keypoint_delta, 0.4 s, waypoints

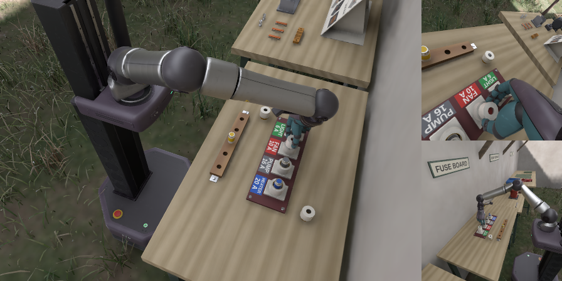R 263 779 602, -1 98 -22, 2 22 98, 29, tips 15 24 124, 25 68 126, 6 69 125, -10 40 61, -21 40 55. Base. Camera 848, 0 79 61, 100 0 0

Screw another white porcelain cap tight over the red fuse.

R522500484427503565485496497t502521494i498489497m500492497r500500497l500501497 B500500500
